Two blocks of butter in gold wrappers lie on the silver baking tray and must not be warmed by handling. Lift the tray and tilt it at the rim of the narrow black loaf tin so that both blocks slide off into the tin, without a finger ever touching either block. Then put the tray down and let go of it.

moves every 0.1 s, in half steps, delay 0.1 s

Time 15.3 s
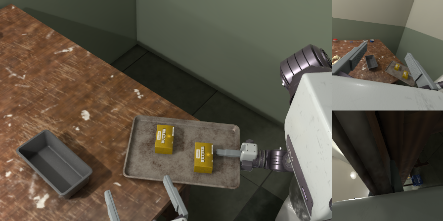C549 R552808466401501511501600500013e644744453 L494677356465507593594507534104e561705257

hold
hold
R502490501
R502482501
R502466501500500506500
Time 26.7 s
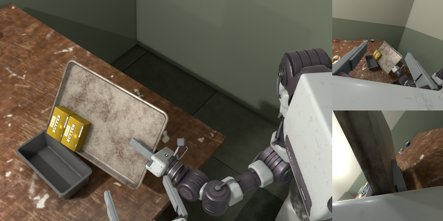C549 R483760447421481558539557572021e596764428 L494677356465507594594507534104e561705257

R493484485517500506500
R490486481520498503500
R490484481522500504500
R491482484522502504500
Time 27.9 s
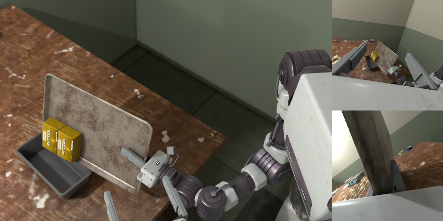C549 R477757437418480554547529583018e590764426 L494677355465507593594507534104e561705257

hold
R502490501
R502494501504498506500
hold
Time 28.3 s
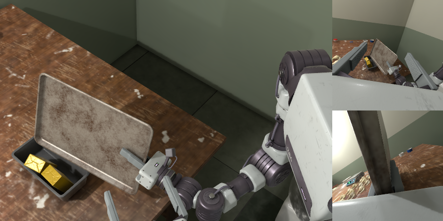C549 R476756436418478553547526584014e588764426 L494677355465507593594507534104e561705257

hold
hold
R513490517497502509500
R526490535487504512500
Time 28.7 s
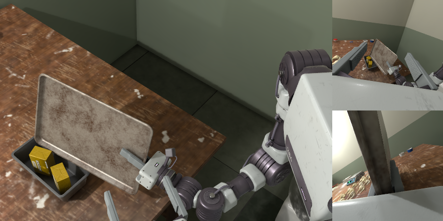C549 R476756436418478553547526584014e589764426 L494677355465507593594507534104e561705257

R539488557479506518500
R550490567473506520500
R561496567471502521500
R569504555472496519500
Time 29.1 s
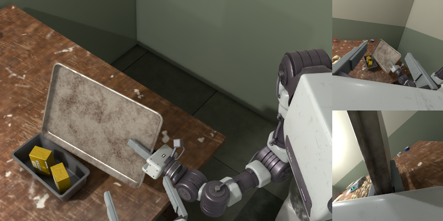C549 R483755446421481559547542577014e595764429 L494677355465507594594507534104e561705257

R578510544473490520500
R584518533475484521500
R585524529475484521500
R581528528473482520500
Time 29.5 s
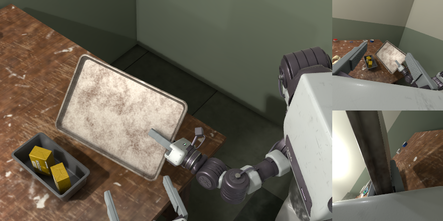C549 R499759455419485557536564568015e612761438 L494677356465507594594507534104e561705257

R579532529474484518500
R578536526474484518500
R576538526473484516500
R576542524471482515500
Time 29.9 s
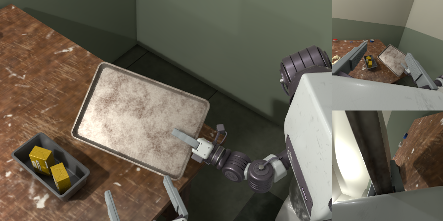C549 R515766460414487549520580557015e629754449 L494677356465507594594507534104e561705257

R575544523471484515500
R575548523469484514500
R572548520470484512500
R570550519469484510500
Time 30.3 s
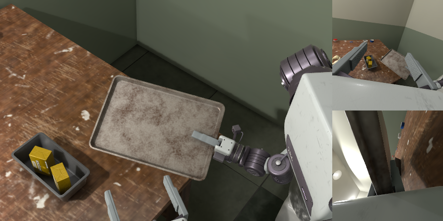C549 R531777464408490539507592539015e641745456 L494677356465507594594507534104e561705257

R568554517469484510500
R568556517469486508500
R564558513469486508500
R556560510474488507500
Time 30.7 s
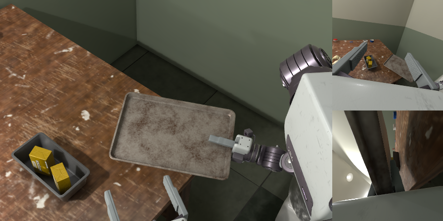C549 R545789467404494528499599517015e647740458 L494677356465507594594507534104e561705257

R536564507483492506500
R516564504
R504546501
R500524500499502504500
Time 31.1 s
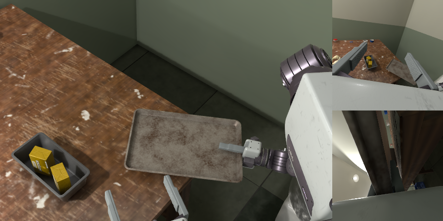C549 R554804469402497521497600503015e644744452 L494677356465507593594507534104e561705257

R500506500
hold
hold
R500494500
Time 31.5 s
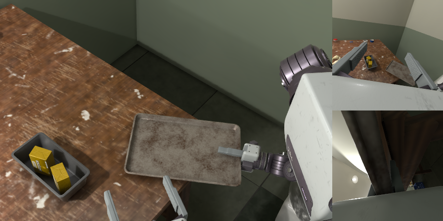C549 R554808469403498522498600502015e642746450 L494677356465507594594507534104e561705257

hold
R500496500
R502498501497500503500
R502500501490502488523
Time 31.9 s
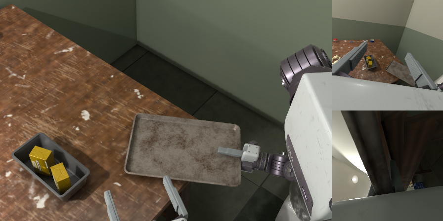C549 R554808469403498522498600502015e642746450 L494677356465507593594507534104e561705257

hold
hold
hold
hold
